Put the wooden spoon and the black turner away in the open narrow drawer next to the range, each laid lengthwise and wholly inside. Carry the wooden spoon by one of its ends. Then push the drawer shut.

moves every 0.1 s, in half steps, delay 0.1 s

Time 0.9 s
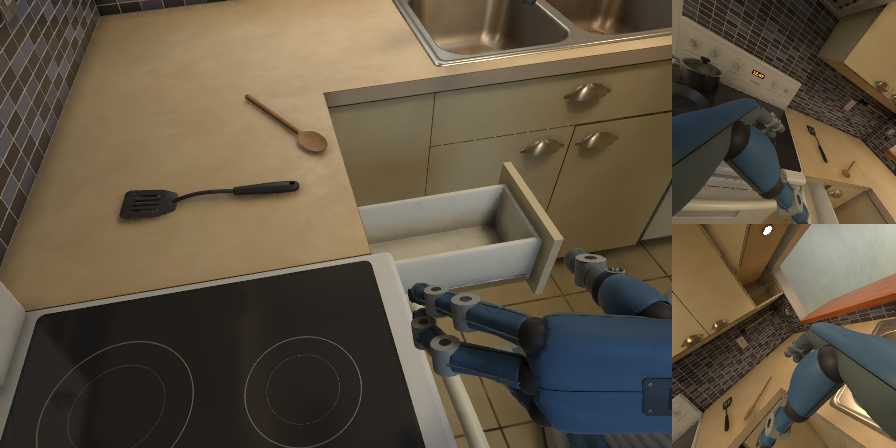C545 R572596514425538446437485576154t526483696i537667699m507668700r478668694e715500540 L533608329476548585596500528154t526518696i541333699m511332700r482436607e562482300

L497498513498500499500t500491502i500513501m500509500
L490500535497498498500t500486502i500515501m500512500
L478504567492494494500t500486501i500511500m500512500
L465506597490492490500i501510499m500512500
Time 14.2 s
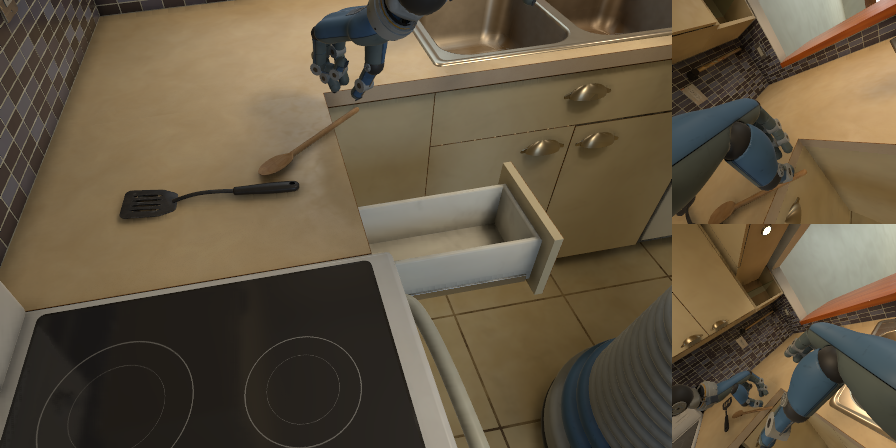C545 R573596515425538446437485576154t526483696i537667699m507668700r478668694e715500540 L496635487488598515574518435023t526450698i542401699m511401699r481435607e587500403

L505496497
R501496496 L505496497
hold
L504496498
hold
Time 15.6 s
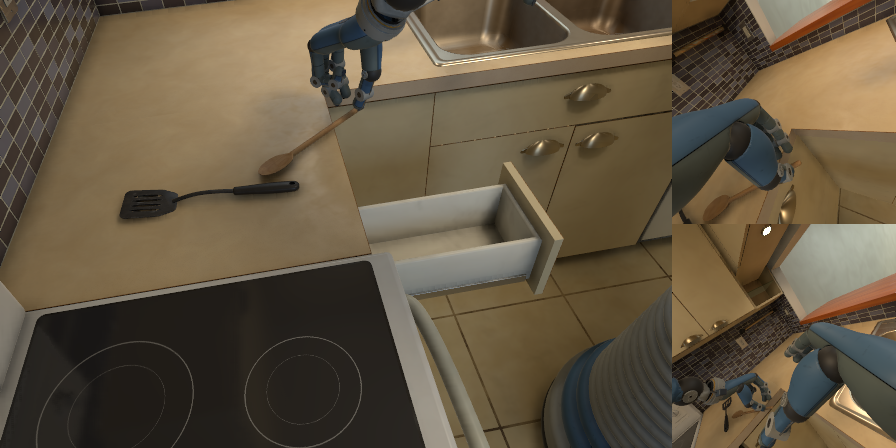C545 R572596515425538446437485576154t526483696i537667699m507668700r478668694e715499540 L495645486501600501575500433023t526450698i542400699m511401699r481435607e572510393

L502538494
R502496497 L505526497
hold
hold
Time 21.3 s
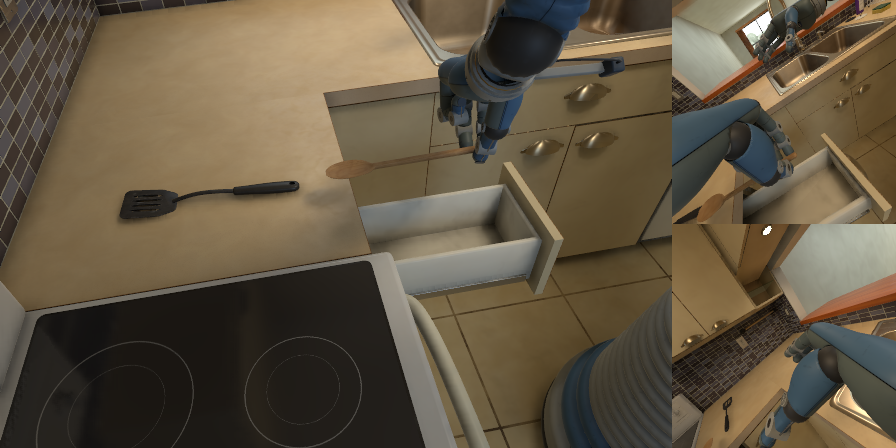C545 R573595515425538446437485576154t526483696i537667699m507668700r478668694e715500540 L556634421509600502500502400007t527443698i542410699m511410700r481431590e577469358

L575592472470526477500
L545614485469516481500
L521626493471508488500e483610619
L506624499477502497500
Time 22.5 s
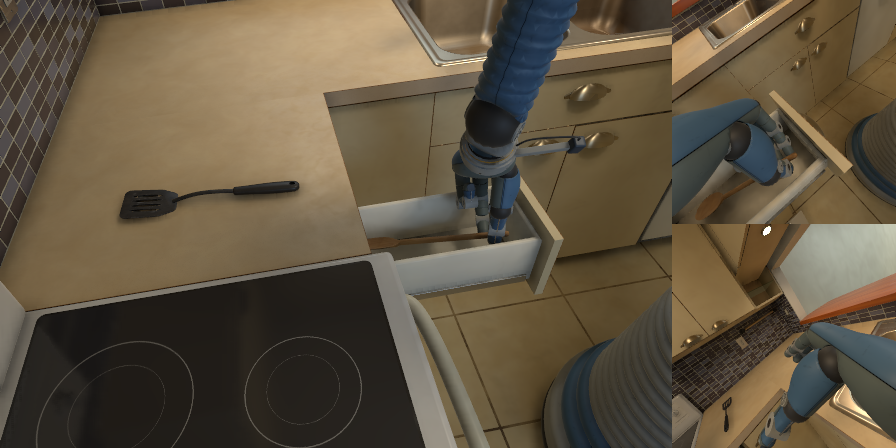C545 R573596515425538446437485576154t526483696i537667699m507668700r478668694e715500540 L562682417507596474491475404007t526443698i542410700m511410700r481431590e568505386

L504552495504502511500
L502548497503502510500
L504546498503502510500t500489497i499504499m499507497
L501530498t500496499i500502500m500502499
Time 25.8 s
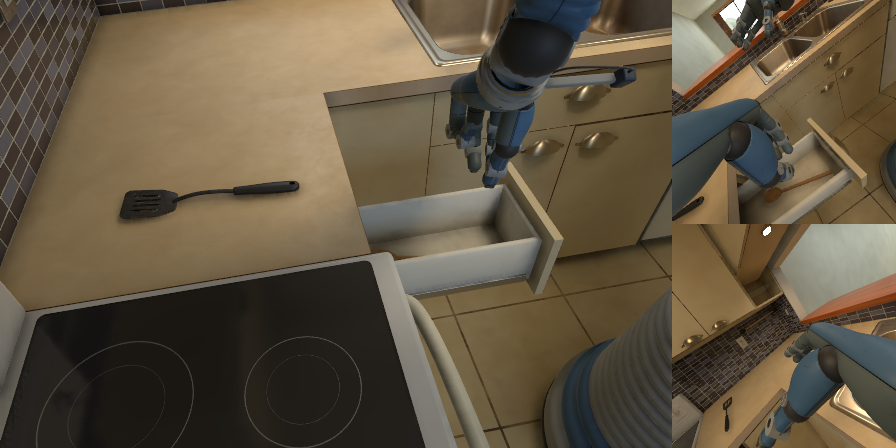C545 R573595515425538446437485576154t526483696i537667699m507668700r478668694e715500540 L552636415500600495502495400019t526448698i542403700m511403700r482435607e576468355

L502496497500498500500
hold
L502498497
hold
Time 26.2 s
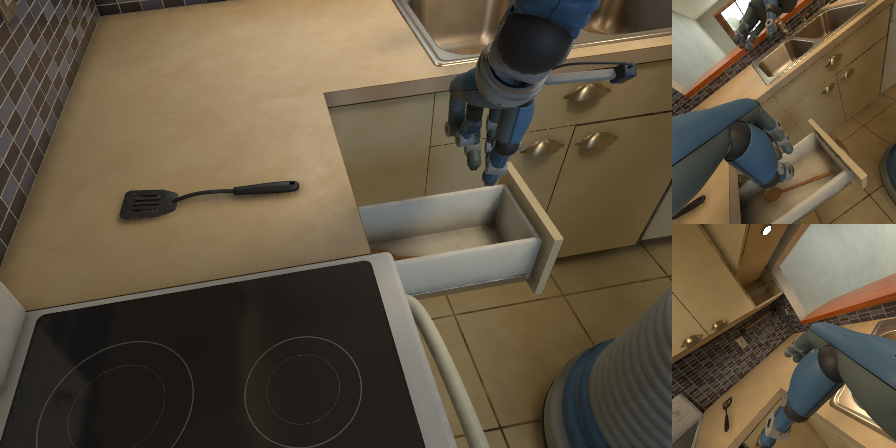C545 R573596515425538446437485576154t526483696i537667699m507668700r478668694e715500540 L552636415500600495503495400019t526448698i542403700m511403700r482435607e577468354

hold
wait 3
L501500498
hold
hold
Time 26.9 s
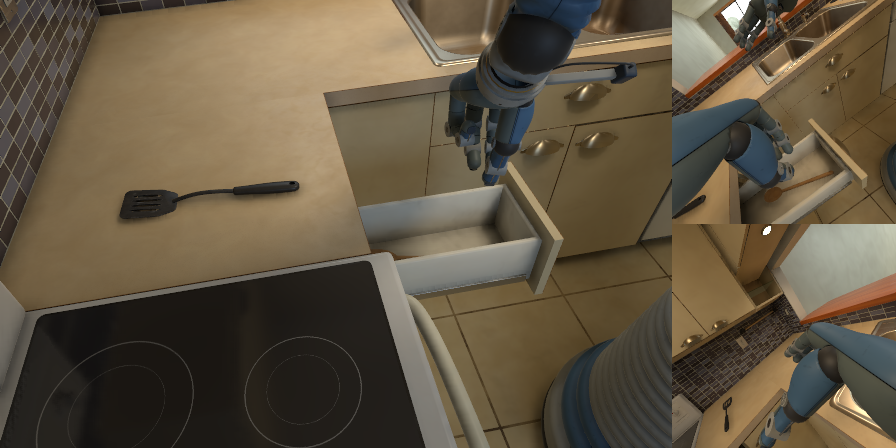C545 R573596515425538446437485576154t526483696i537667699m507668700r478668694e715500540 L552636415500600495503495400019t526448698i542403700m511403700r482435607e576468355

hold
L502498497
hold
Lt500502500i500496501m500501499
Lt499516503i498479504m499511491
Lt500540504i494456504m498528462
Lt500553501i489445499m499527437
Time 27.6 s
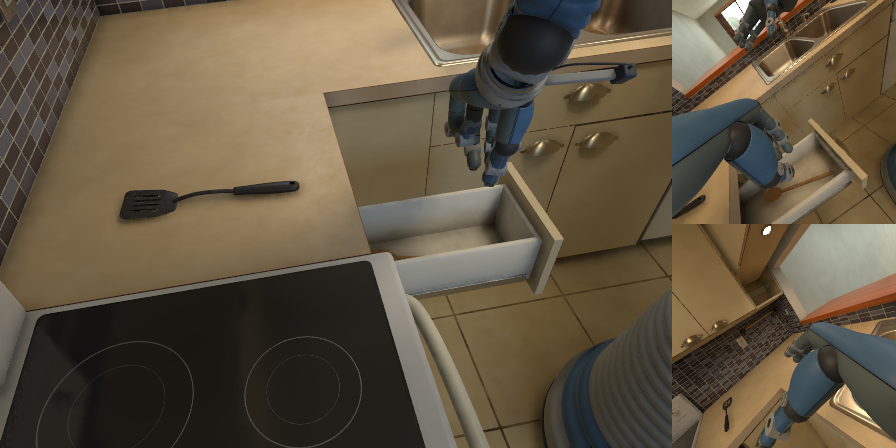C545 R573596515425538446437485576154t526483696i537667699m507668700r478668694e715500540 L552636415500600495503495400032t526458700i541389703m510411693r482435607e576468355

Lt501550495i492458495m501512438
Lt501532494i491475493m502501465
hold
Lm500499494
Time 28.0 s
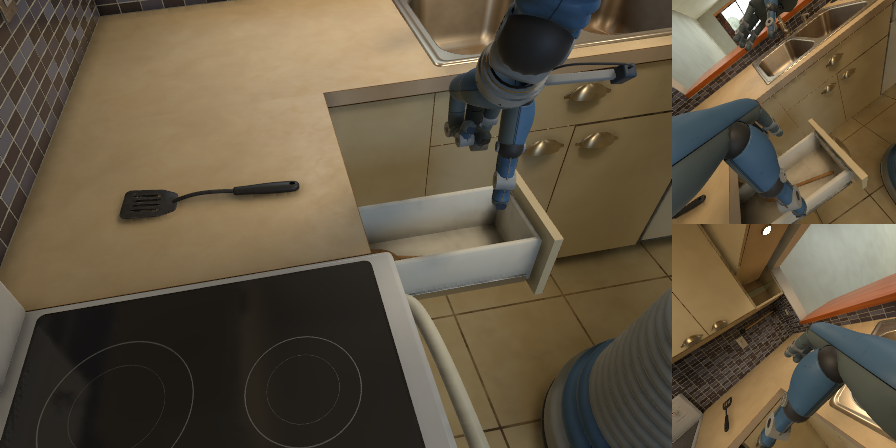C545 R573596515425538446437485576154t526483696i537667699m507668700r478668694e715500540 L552636415500600495503495400106t527516697i528337699m511432624r482435607e576468355

Lm500498496
Li499502500
L490496497t499492502i499510501
L470496499500498503500t499489501i499511500
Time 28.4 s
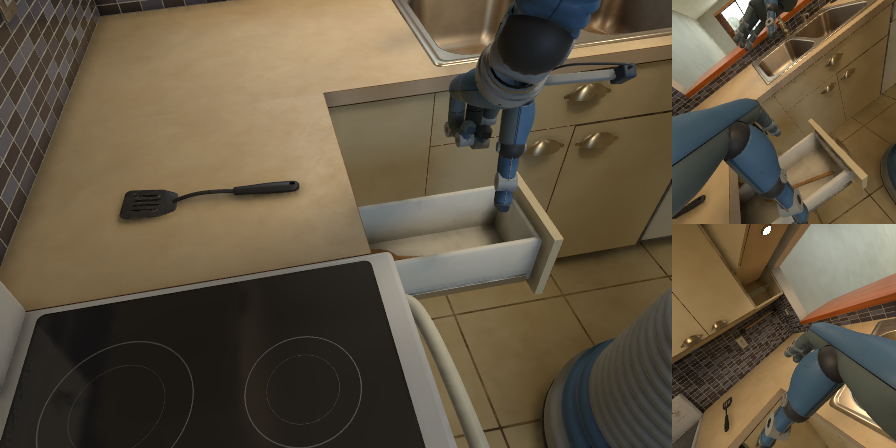C545 R573596515425538446437485576154t526483696i537667699m507668700r478668694e715500540 L552636415500600495503495400103t527516697i527343701m510430620r482435607e576468355

L439492500501498508500t500489501i500507499
L411492504501496511500t500488500i500508499
L389488505502496514500t500488500i500511500
L377488505502494514500t500488500i500512500
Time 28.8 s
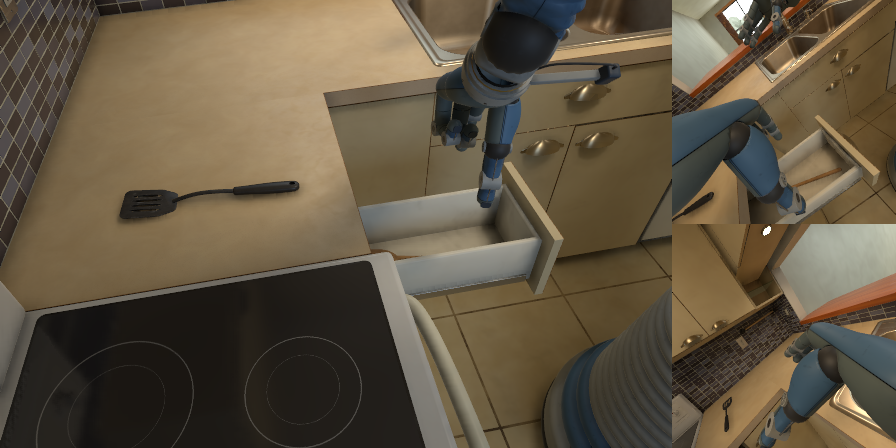C545 R573596515425538446437485576154t526483696i537667699m507668700r478668694e715500540 L540635416496600495505496400080t526499698i526357700m511430620r482435607e575470355

L371486506503494515500t500488500i500512500e476532514
L368486506503492515500t500489500i500512500e473536512
L367484508504492518500t500489500i500512500
L367486505504494518500t500490500i500512500
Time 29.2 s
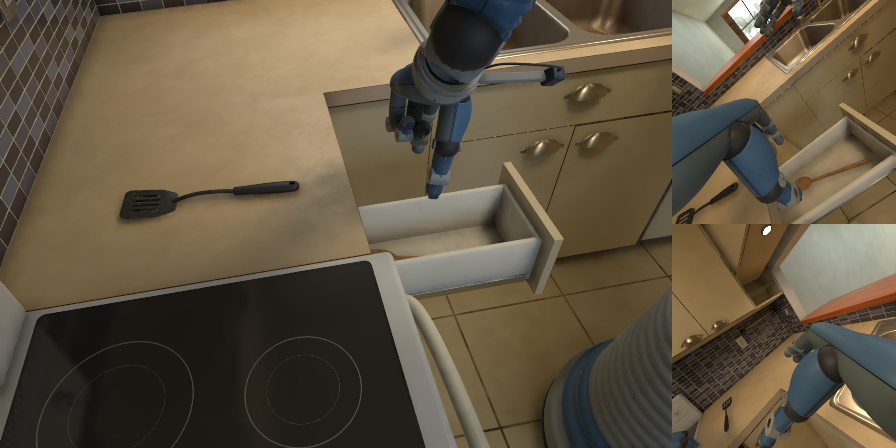C545 R573596515425538446437485576154t526483696i537667699m507668700r478668694e715500540 L518634418489599496508497400058t527485698i526372700m511430620r482435607e572474357

L365484506502494520500t500490500i500512500
L365486506502494520500t500490500i501512500
L367486508502492520500t500490500i501512500e466552517
L369486509502494520500t500490500i501512500
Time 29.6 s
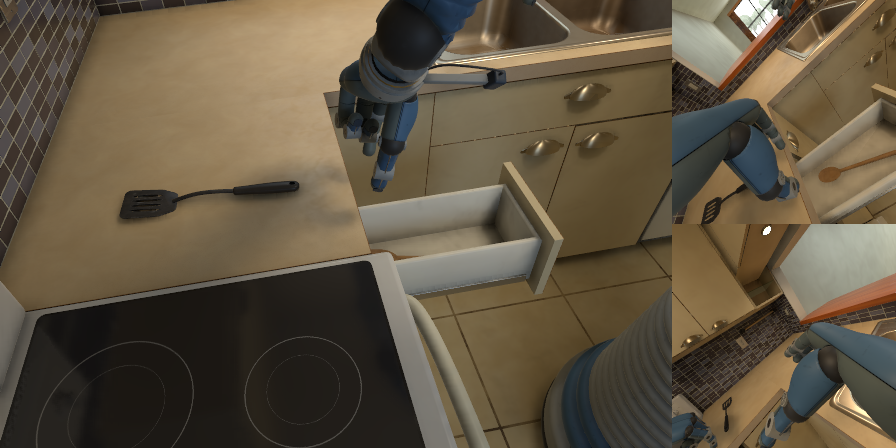C545 R573596515425538446437485576154t526483696i537667699m507668700r478668694e715500540 L496632419481598496511499401038t526472698i527387700m511430620r482435607e569480360

L367484508505492519500t500489500i501511500
L367484508505494519500t500488500i500505500
L367486508504494521500t500487500i500504500
L367486508504494521500t500498499i500503499m500500499
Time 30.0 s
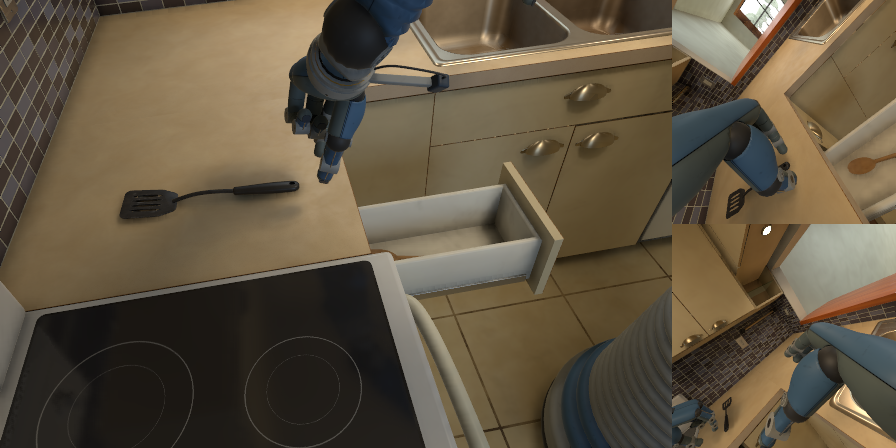C545 R573596515425539446437485576154t526483696i537667699m507668700r478668694e715500540 L474630421473596497515501401019t527458698i528396700m511430620r482435607e564488363

L367486510504494521500t500496498i501509498m500500496r500500497e460582515
L366486509504492521500t500500499i500501500m500501500r500501500e459588514
L371486508504492521500t500493499i500503499m500500499r500500498e457594512
L377486508505494519500t501489499i501507498m500500495r500500496e461598510
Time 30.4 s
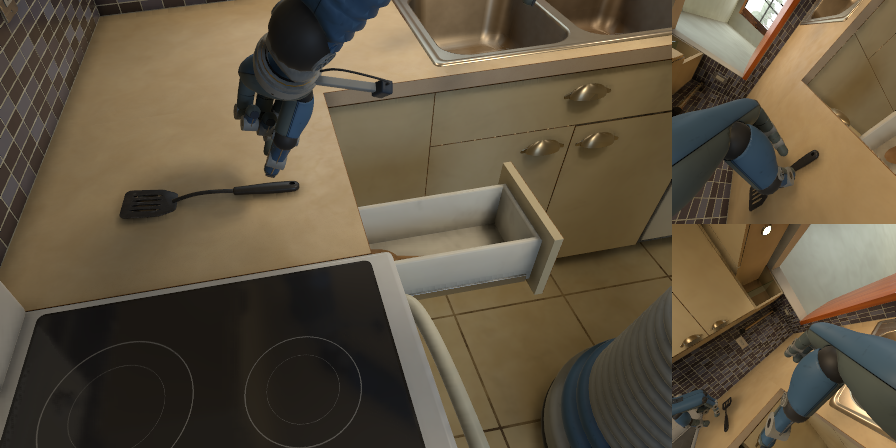C545 R573596515425539446437485576154t526483696i537667699m507668700r478668694e715500540 L454628422466594497518503402014t527455697i529401699m511431618r482436606e559499366

L395486507504494518500t501487498i502511497m500501495r500500495e467592510
L417488506503496515500t499502502i499494502m500500503r500500503
L446490504503496512500t499504501i499494502m500500505r500500504
L472494501t499507502i498490502r500500504
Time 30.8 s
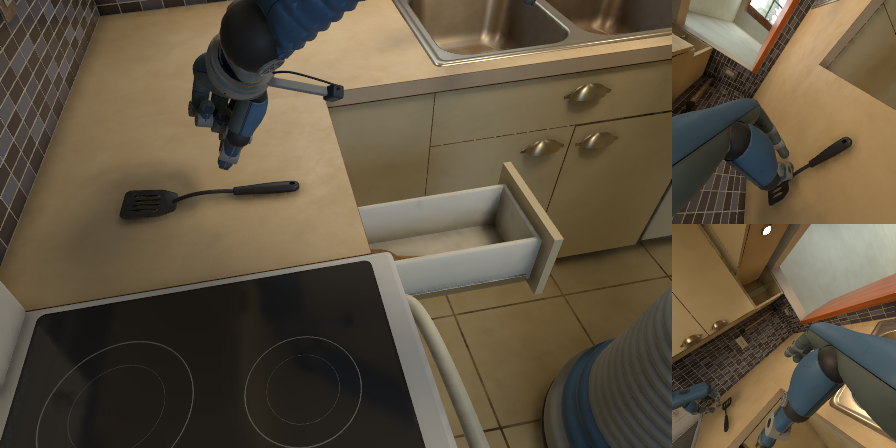C545 R572596515425539446437485576154t526483696i537667699m507668700r478668694e716500540 L437627423461592497520505402005t527448697i529404699m511431617r482436604e555510367

Lm500499502
Lr500500501
hold
hold
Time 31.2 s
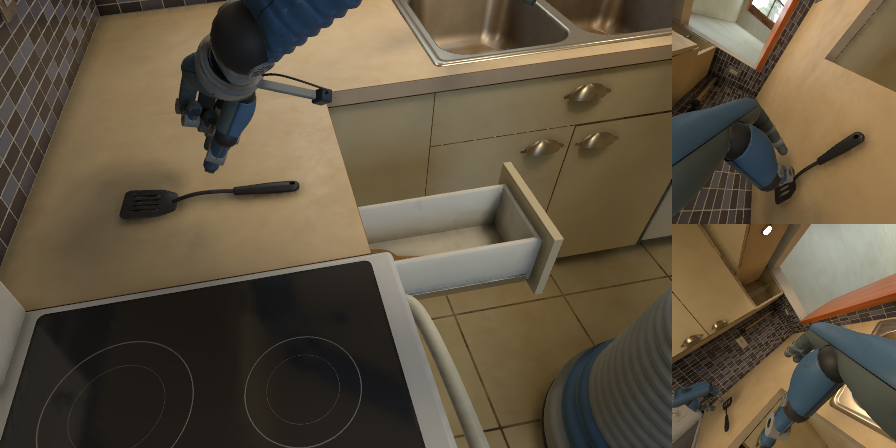C545 R573595514425538446437485576154t526483696i537667699m507668700r478668694e716500540 L434627424458591497520507402013t526452698i528398700m511430620r482436606e554510366

L497514498
L492534497
L484562495
L479580494
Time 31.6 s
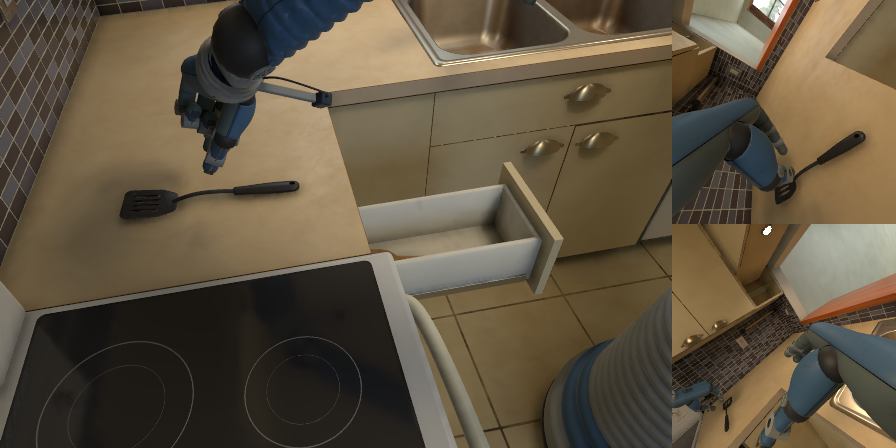C545 R573595515425538446437485576154t526483696i537667699m507668700r478668694e716500540 L433630424458591497521507402013t526452698i528398700m511430620r481436607e553515366

L481580495
L488574496
L495556496
L501542496
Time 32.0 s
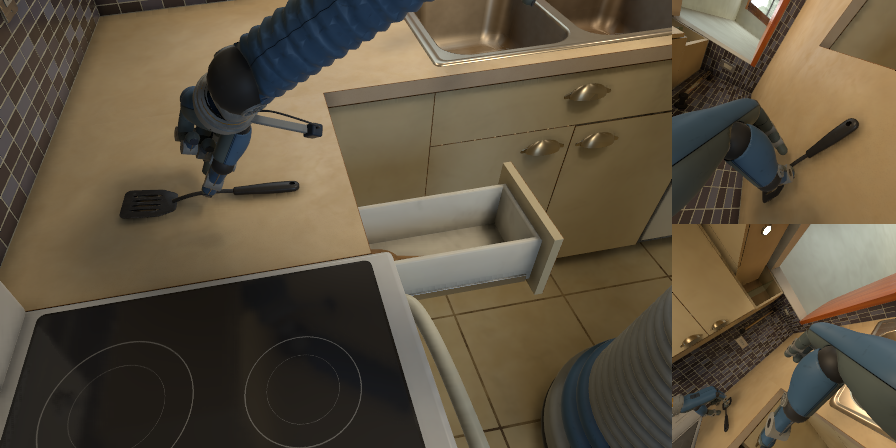C545 R572596515425539446437485576154t526483696i537667699m507668700r478668694e716500540 L430643424459591497520506402013t526452698i528398700m511430620r481436607e550528366

L502524497
hold
hold
hold
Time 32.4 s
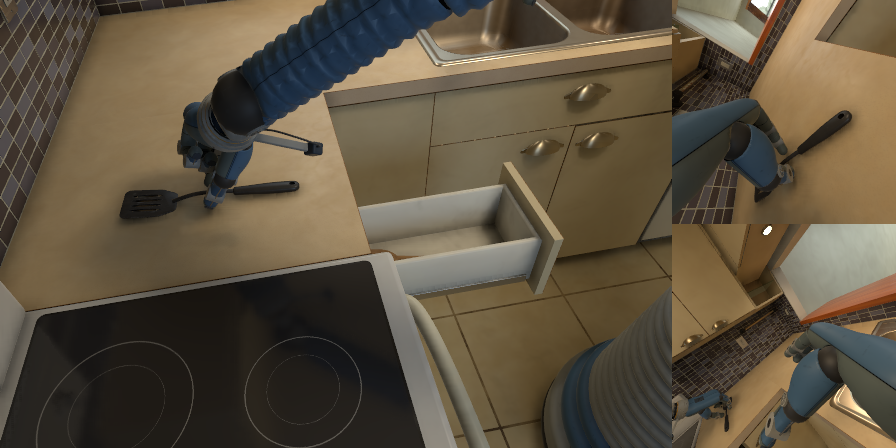C545 R573595514425538446437485576154t526483696i537667699m507668700r478668694e716500540 L429647423458590497520507402013t526452698i528398700m511430620r481436607e550531366

hold
Lt501495500i501503500
hold
Lt501494500i500503500
Lt501495500i500503500
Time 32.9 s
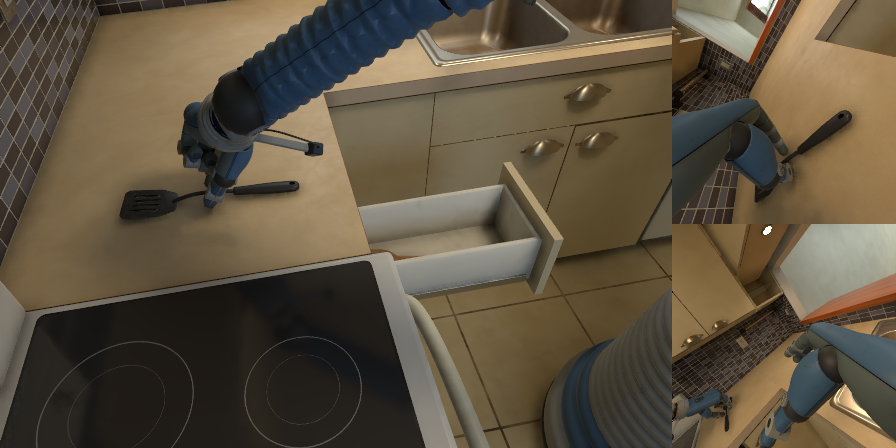C545 R572596514425538446437485576154t526483696i537667699m507668700r478668694e716500540 L429647423457590497520507402007t526448698i529401700m511430620r481436607e550531366

Lt501496500i500503500
Lt501495500i500504500
Lt501495500i500503500
Li500504501
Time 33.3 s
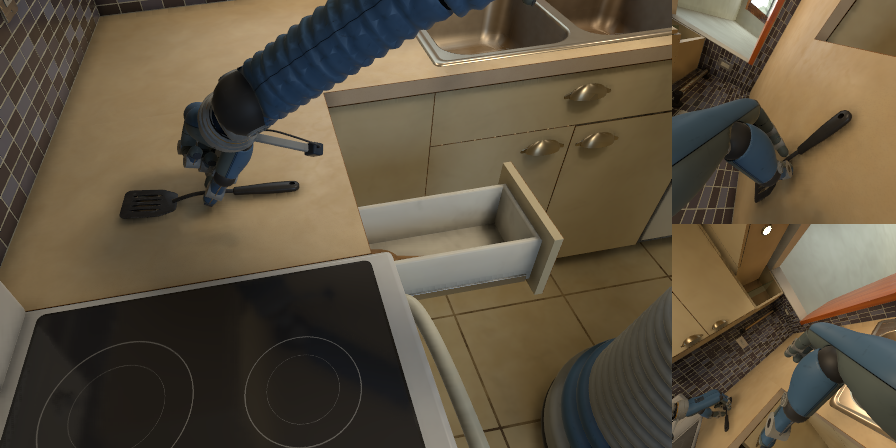C545 R572596515425538446437485576154t526483696i537667699m507668700r478668694e716500540 L429648423457590497520507402000t526443698i529405700m511430620r481436607e550531366

Lt501495500i501504501
Lt501495500i501505500
Lt501495500i501507500
Lt501497499i500505499
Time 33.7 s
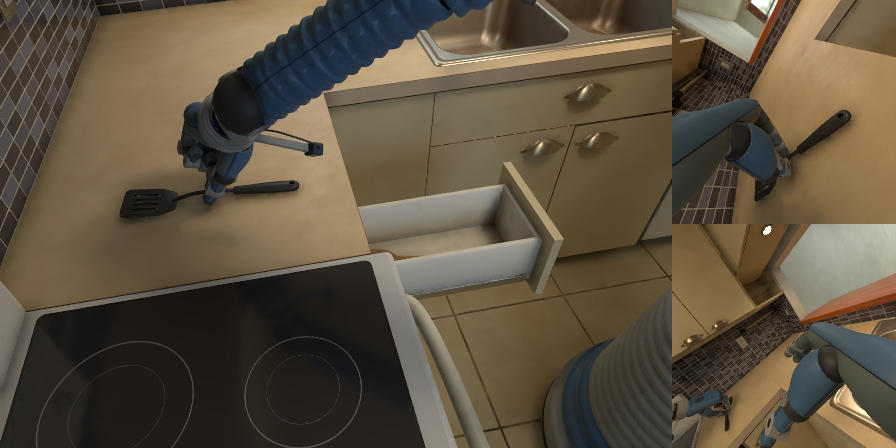C545 R573595514425538446437485576154t526483696i537667699m507668700r478668694e716500540 L429647424457590497520507402000t526440699i530409702m511430620r481436607e550531366

Lt501490496i501511496m500500496r500499496
Lt502484494i502516494m500501495r500500495
L505490497t503482494i503517494m500501495r500500495
L507474498t503485495i503514495m500500495r500500495
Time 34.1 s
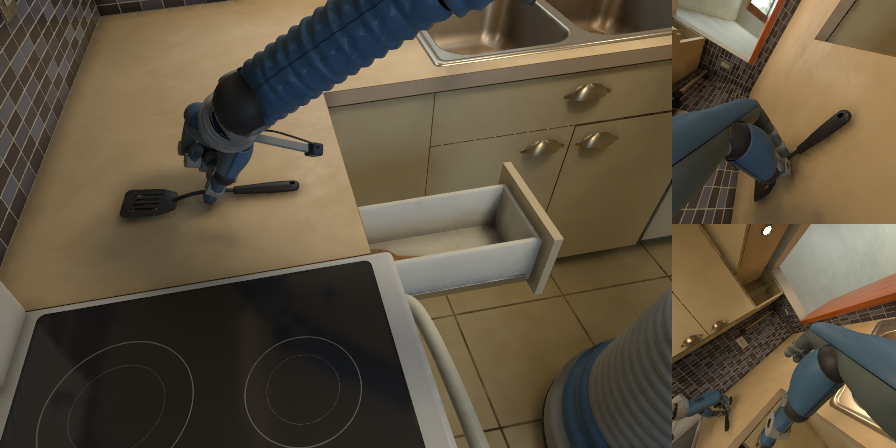C545 R572596515425538446437485576154t526483696i537667699m507668700r478668694e716500540 L429648424458591497520507402000t526439698i530410700m511430615r481435601e549531366

L507452498t502487496i502512495m500500495r500500495
L507428498t502489497i502511496m500500495r500499495e505476504
L504418498t502488497i502513496m500500495r500499496
L505424497t502486496i502515495m500500495r500499496
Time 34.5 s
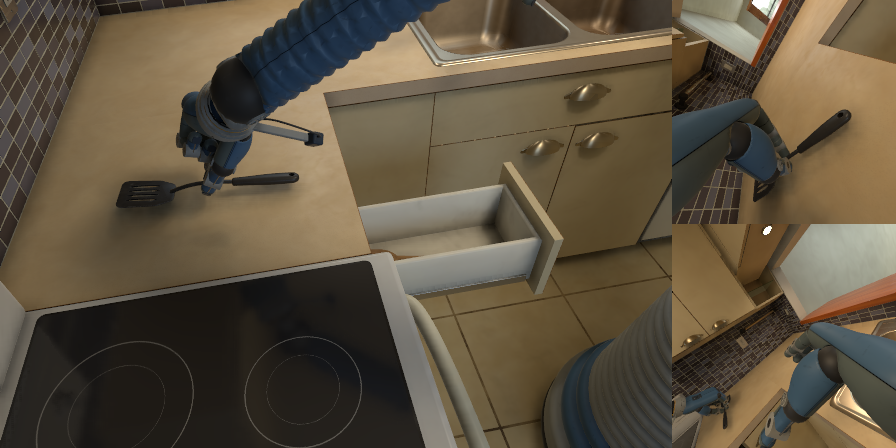C545 R572595514425538446437485576154t526483696i537667699m507668700r478668694e716500540 L430638424457590498520507402000t526439698i530410700m511430608r481434595e551523365

L504444495t502485495i502517494m500500495r500499496
L504466495t502484495m500500495r500499496
Li503517494m500499496r500498497
Lt503484495m500498497r500498498
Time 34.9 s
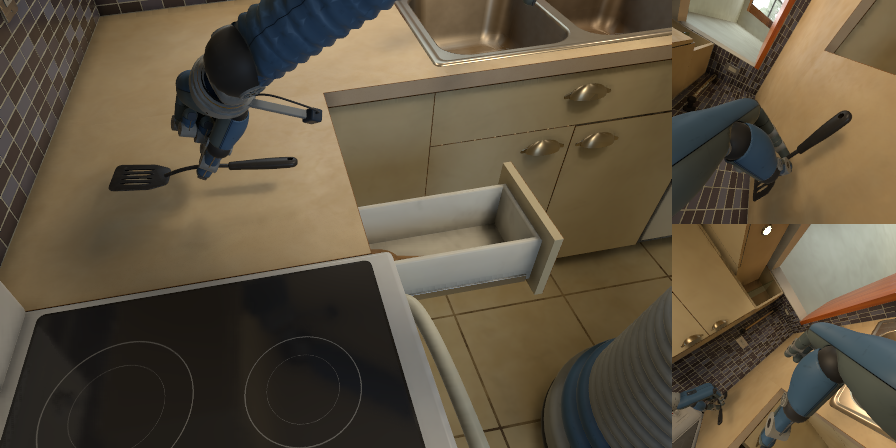C545 R572596515425538446437485576154t526483696i537667699m507668700r478668694e716500540 L430633424458591498520507402000t526438698i530410700m511429602r481432590e552519366

hold
hold
hold
hold
L506494499
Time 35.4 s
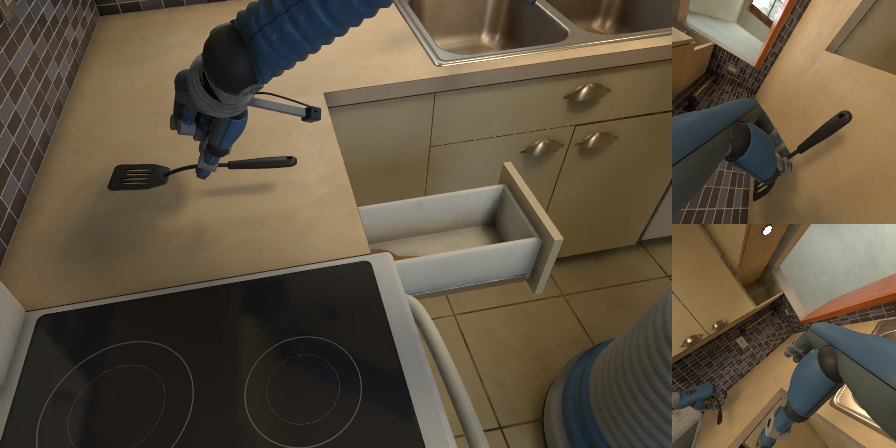C545 R572595514425538446437485576154t526483696i537667699m507668700r478668694e716500540 L430633424458591497520507402000t526438698i530410700m511428601r481431590e552519366

hold
L507492498
hold
L505494497
hold
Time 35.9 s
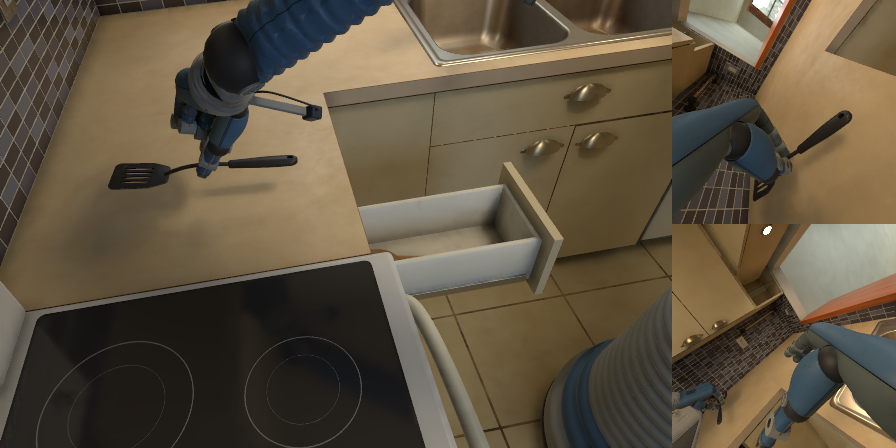C545 R572595514425538446437485576154t526483696i537667699m507668700r478668694e716500540 L430632424457590498520507402000t526438698i530410700m511428601r481431590e552518366

hold
L523494493
L549492490
L582486486
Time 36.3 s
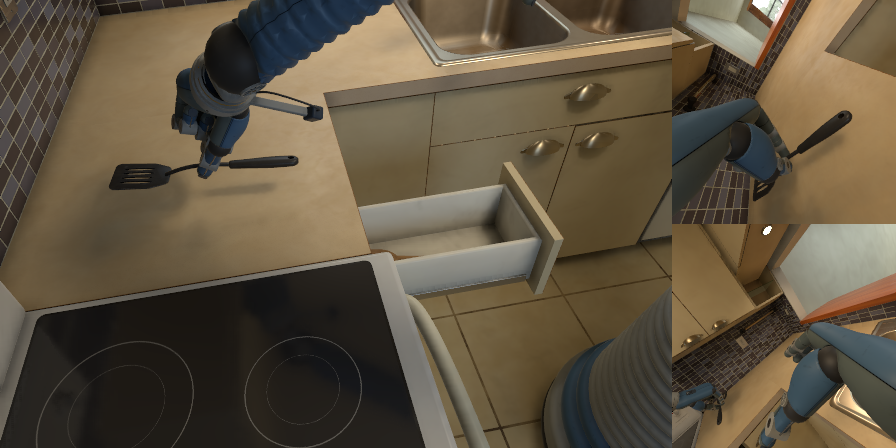C545 R572596514425538446437485576154t526483696i537667699m507668700r478668694e716500540 L434632423457590498520507402000t526438698i530410700m511428601r481431590e553515366

L610484482501500498500
L628482479501502496500e521408458
L640484477
L644486475501504493500
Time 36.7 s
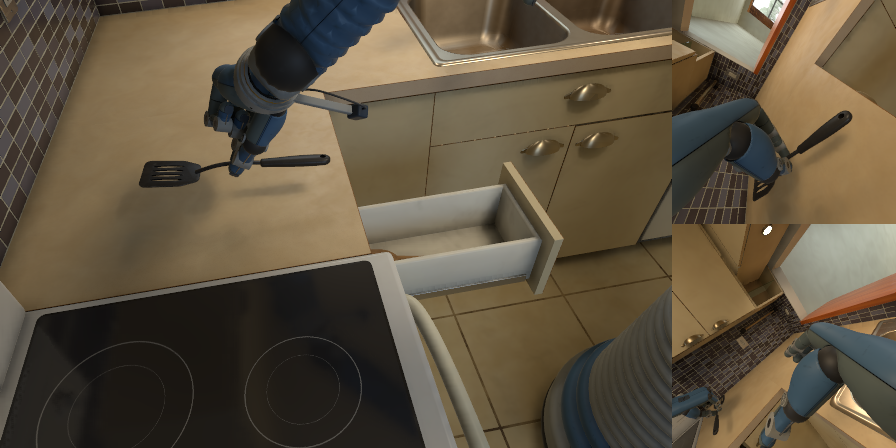C545 R573595514425538446437485576154t526483696i537667699m507668700r478668694e716500540 L450630421456590498520507402000t526438698i530410700m511428601r481431590e556497355

L645488477501504493500
L646488479499506494500
L646490482497508495500
L652494487
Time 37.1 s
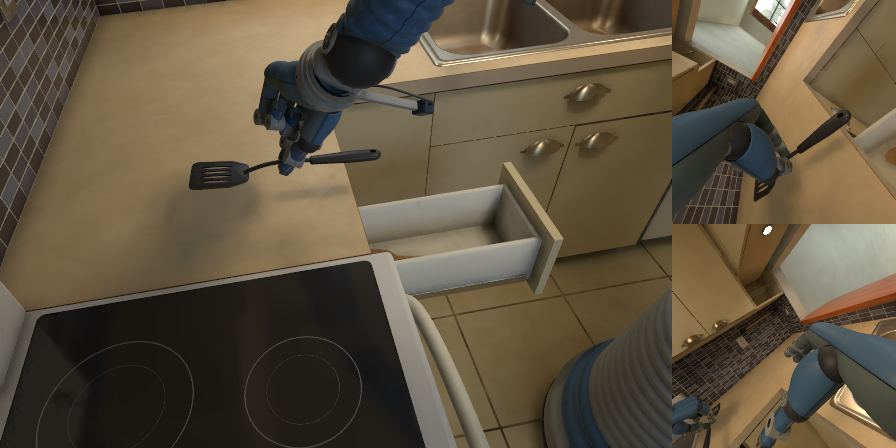C545 R572595514425538446437485576154t526483696i537667699m507668700r478668694e716500540 L472628417457590500519509402000t526438698i530410700m511428601r481431590e562483350

L656500493496504489500
L655504494494504488500
L651506496494506488500
L646508498494506488500
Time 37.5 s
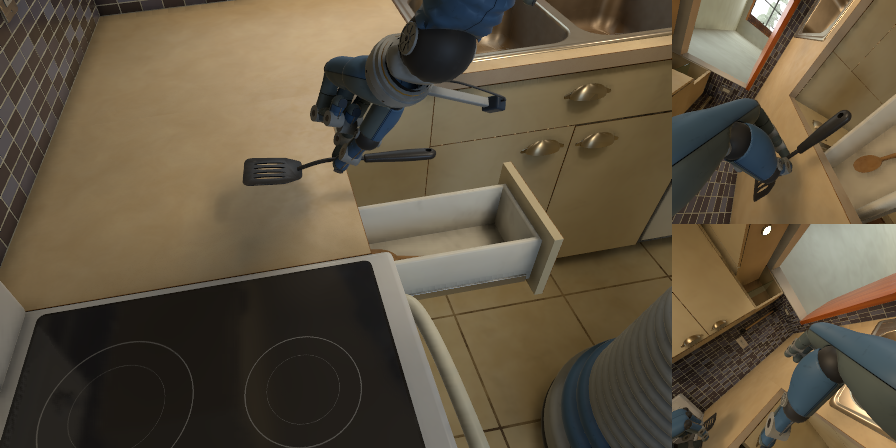C545 R573595515425538446437485576154t526483696i537667699m507668700r478668694e715500540 L499628416461592499517507402000t526438698i530410700m511428601r481431590e574473359

L647512501494506488500
L644512504494504488500
L646514505495504486500
L643516505493504487500
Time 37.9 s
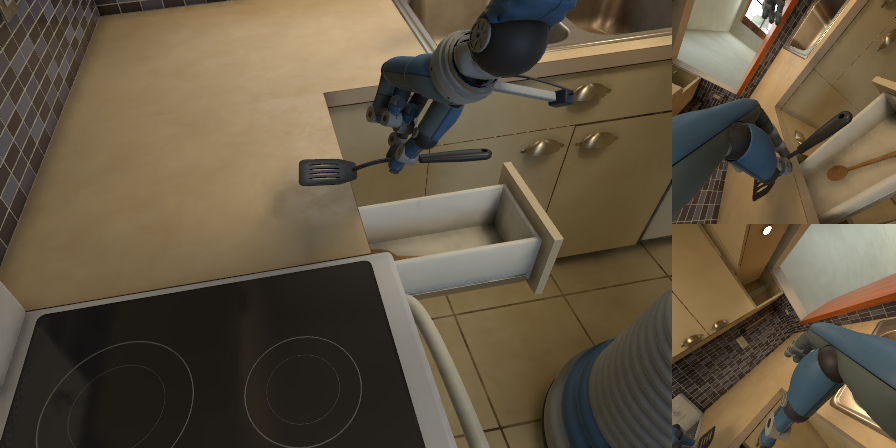C545 R573596515425538446437485576154t526483696i537667699m507668700r478668694e715500540 L519629416464593498516504401000t526438698i530410700m511428601r481431590e584468368

L637524503494504485500
L619548504491504485500
L596574504491504485500
L562602503490504484500e467576561
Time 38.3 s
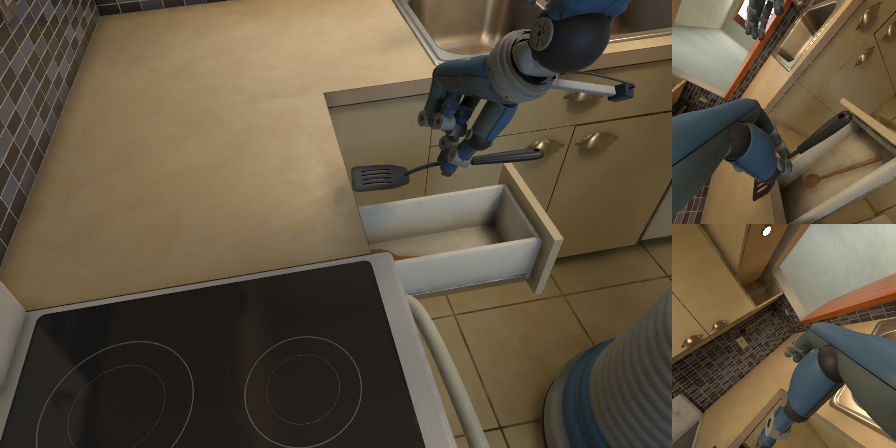C545 R573595515425538446437485576154t526483696i537667699m507668700r478668694e715500540 L541638417471596494514498401000t526438698i530410700m511428601r481431590e590468377

L530618501491502485500e445594554
L501622498489502489500
L484620498488502493500
L465610496486502499500
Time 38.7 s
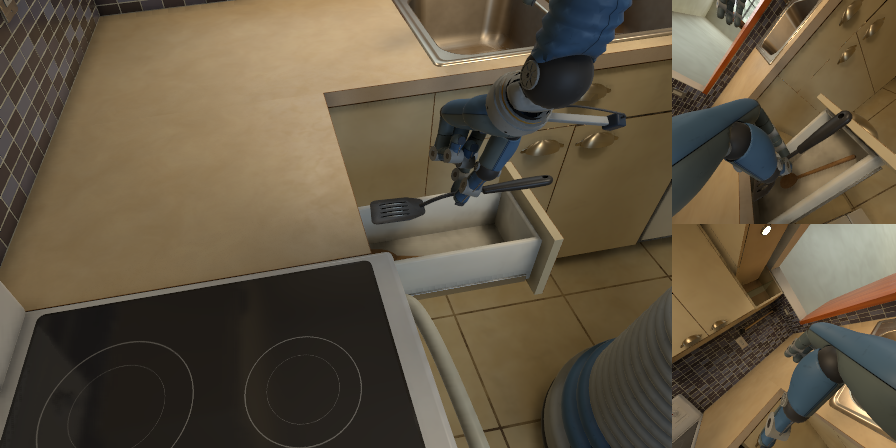C545 R572596515425538446437485576154t526483696i537667699m507668700r478668694e715500540 L542658417477597488512490401000t526438698i530410700m511428601r481431590e583483386

L449598493485504503500
L435582492488504509500
L425566489490504513500
L420550485495504516500
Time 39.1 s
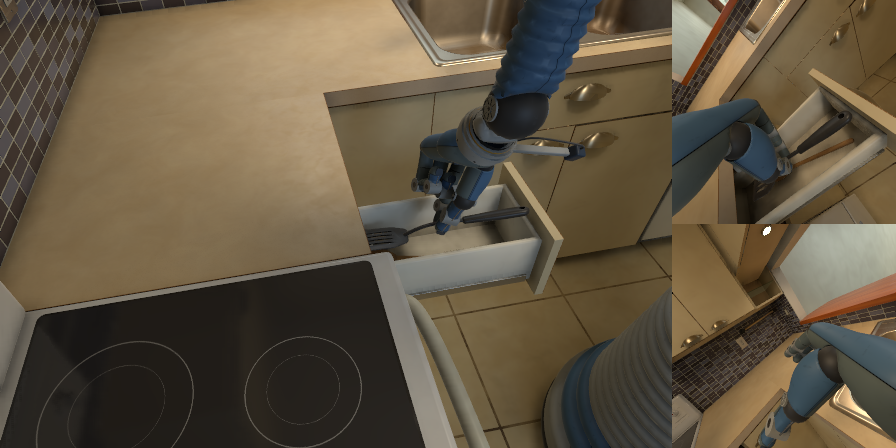C545 R573596515425538446437485576154t526483696i537667699m507668700r478668694e715500540 L531672415474595480511482402000t526438698i530410700m511428601r481431590e577497391

L417538483496504518500
L418534484499504517500
L421534484499502517500
L437540489500502516500
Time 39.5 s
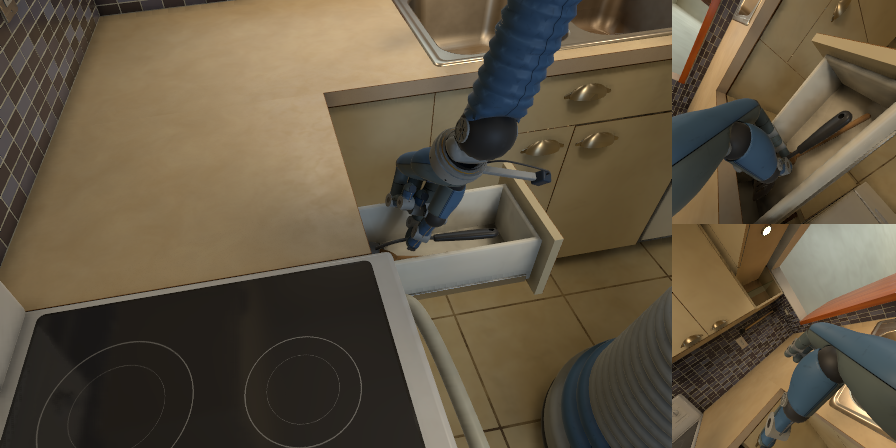C545 R573596515425538446437485576154t526483696i537667699m507668700r478668694e715500540 L520678413467592479510482402000t526438698i530410700m511428601r481431590e574506394

L456546491502502514500
L478550496501502511500
L490550497
L497546498501502508500t504484495
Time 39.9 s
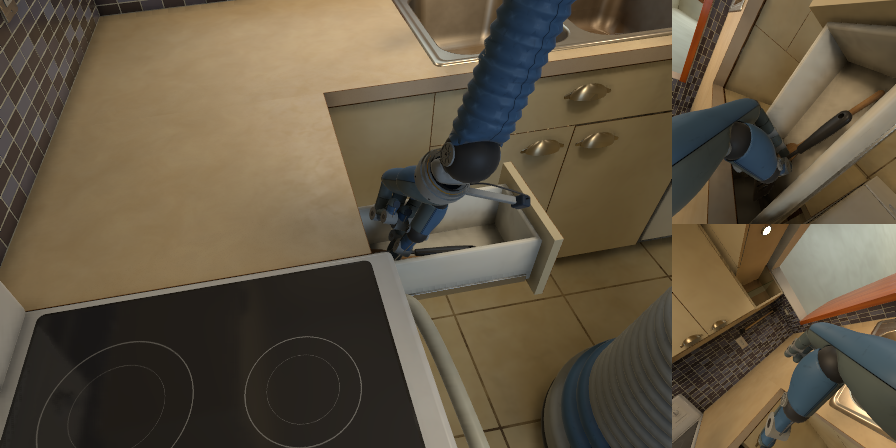C545 R573596515425538446437485576154t526483696i537667699m507668700r478668694e715500540 L514688413462590480510482402000t526438698i530410700m511428601r481431590e573516397

L500542497t503488496i502513496
L501530498t501496499i501504499
Lt500501500i500499500
L501502498500500503500t500502500i500498500
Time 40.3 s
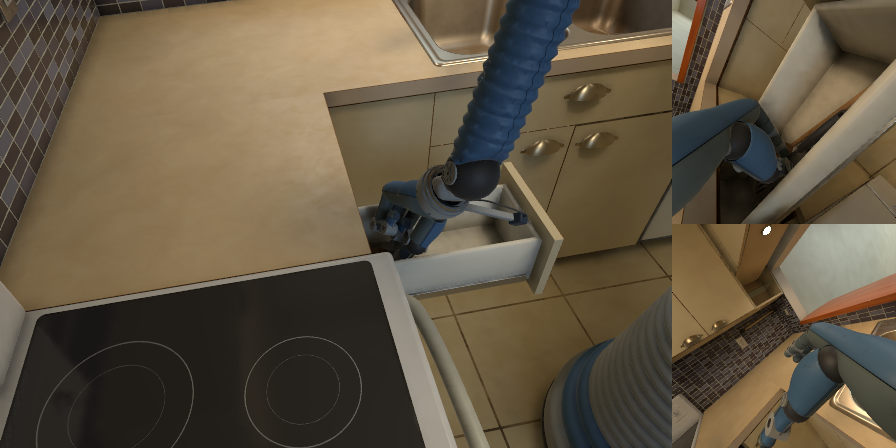C545 R573596515425538446437485576154t526483696i537667699m507668700r478668694e715500540 L513692413460590480510483402000t526440698i530409701m511428601r481431590e573523400

Lt500503500i500497500
Lt500504500i499496500
Lt500505500i499495500m500502508r500503507
Lm500501506r500502508
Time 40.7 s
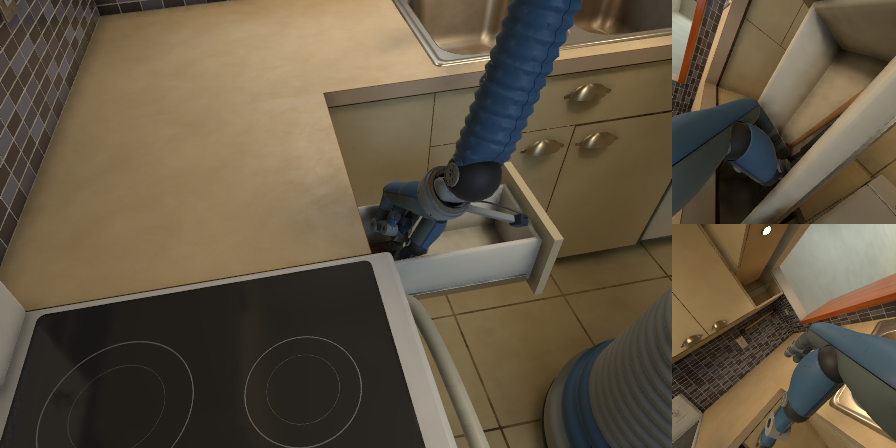C545 R573596515425538446437485576154t526483696i537667699m507668700r478668694e715500540 L513692413460589480510483402001t526444698i530406700m511429603r481432591e574523401

Li499496500m500501512r500502508
Lt501500500m500500507r500501509
Lm500499506r500501508
Lm500500504r500501506
